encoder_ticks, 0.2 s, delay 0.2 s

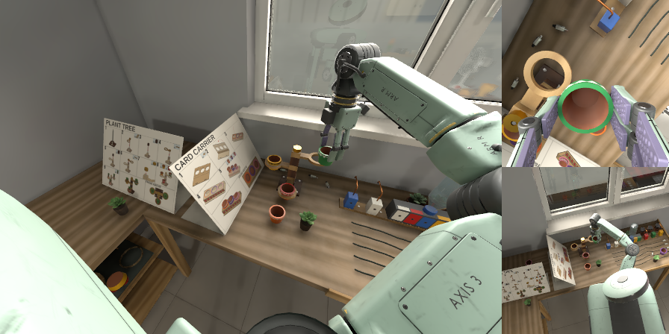R joints 36 113 -77 81 -70 106 95, 756 79 262, 1 -3 -100, -69 -72 1, 57. Torso joints 593. Base. Camera 229 45 573, 65 41 -64, 53 -85 0
2453,3335,1172,2974,1254,3254,3127,57,593,0,0,2048

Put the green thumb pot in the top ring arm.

2340,3318,1124,2807,1214,3255,3010,50,593,0,0,2048
